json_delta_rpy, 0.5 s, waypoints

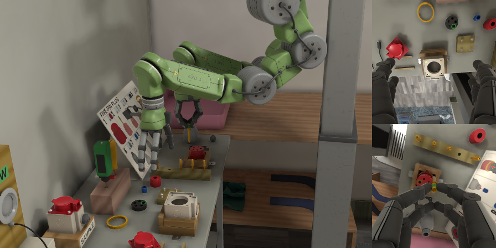R 396 -9 956, 1 1 -100, 91 41 1, 5, tips 18 -10 146, 18 11 146, -18 6 144, -18 -6 144. L 376 374 1007, 0 0 -100, 0 -100 0, 126, tips 18 74 147, 18 -74 147, -18 -74 147, -18 74 147. Base. Camera -68 1493 1582, 28 -89 -37, -96 -28 -4

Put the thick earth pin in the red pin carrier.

{"right": {"position": {"x": -30.0, "y": -43.6, "z": -17.3}, "rotation": {"roll": -0.6, "pitch": 0.6, "yaw": -4.4}, "grip": 0.00, "thumb": {"thumb_x": 0.0, "thumb_y": 7.5, "thumb_z": -3.1}, "index": {"index_x": 0.0, "index_y": -12.6, "index_z": -4.9}, "middle": {"middle_x": 0.0, "middle_y": -5.2, "middle_z": -2.0}, "ring": {"ring_x": 0.0, "ring_y": 5.2, "ring_z": -2.0}}, "left": {"position": {"x": 0.2, "y": 0.1, "z": -0.1}, "rotation": {"roll": 0.0, "pitch": 0.1, "yaw": 0.0}}, "base": {"forward": -0.1, "left": -0.1, "turn_left": 0.0}}
